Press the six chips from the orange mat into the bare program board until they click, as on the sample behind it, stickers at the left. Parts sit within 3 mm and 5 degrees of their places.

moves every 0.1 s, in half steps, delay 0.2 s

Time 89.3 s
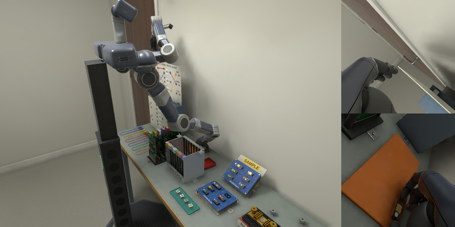C523 R548709575515598514441497581024t516520606i517574607m506544574r490541566l479539560e505623509 L476549668500600500519500402096t515512623i521394624m504394625r487393622l472396602e497543582

Ri499500501
Rt501503501i500496501
R498502498t500504501
Ri500495500
Rt500503500i501495500
Ri500495500
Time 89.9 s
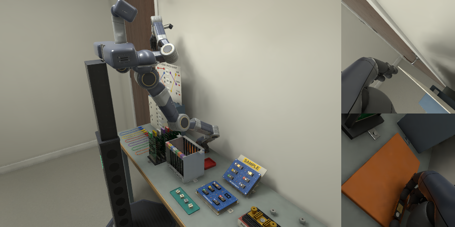C523 R548710575515598515441497581023t517520606i516573608m506544574r490541566l479539560e505622510 L476549668500600500519500402096t515512623i521394624m504394625r487393622l472396602e497543582

R496504500t501503500i501495500
Rt501503500i501495500
Rt501504500i501495500
Rt500501500i500499500
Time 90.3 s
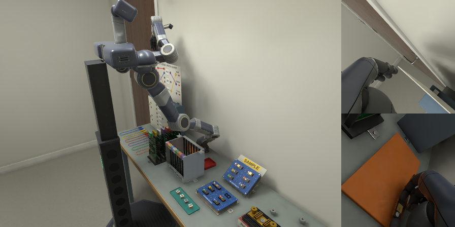C523 R548710575515598515441497581018t517523606i517568608m506544574r490541566l479539560e505622510 L476549668500600500519500402096t515512623i521394624m504394625r487393622l472396602e497543582

Rt500504499i500496498m500500499r500500498l500500499
Rt500507498i501493497m500500497r500500497l501500497
Rt501508497i502491496
Rt501509498i502490497m500500497r500500497
Rm500500497r500500497l501500497
